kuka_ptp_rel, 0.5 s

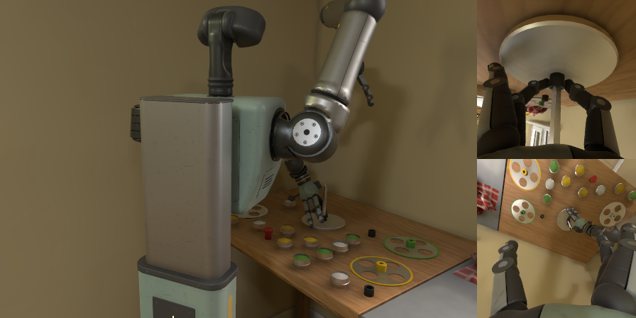R joints 160 16 -146 84 -84 66 36, 507 -238 490, 0 0 -100, 0 100 0, 126, tips 0 -76 145, 23 98 133, 0 74 147, -23 98 133. L joints 82 -3 -106 48 -45 26 -34, 625 -157 32, -4 -56 -83, 100 -7 0, 19, tips 0 20 144, 23 -88 141, 0 -17 145, -23 -88 141. Torso joints 715. Base. Camera -836 -468 582, 88 41 -22, 42 -91 1

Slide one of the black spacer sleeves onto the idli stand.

R: GRIP(117.1)
R: SET_thumb({thumb_x 0.0, thumb_y 8.2, thumb_z 0.0})
R: SET_index({index_x 0.0, index_y 1.6, index_z -1.2})
R: SET_middle({middle_x 0.0, middle_y -8.2, middle_z 0.0})
R: SET_ring({ring_x 0.0, ring_y 1.6, ring_z -1.2})
L: GRIP(18.7)
L: SET_thumb({thumb_x 0.0, thumb_y 8.7, thumb_z 2.2})
L: SET_index({index_x 0.0, index_y 3.6, index_z 3.7})
L: SET_middle({middle_x 0.0, middle_y -13.0, middle_z 3.7})
L: SET_ring({ring_x 0.0, ring_y 3.7, ring_z 3.8})
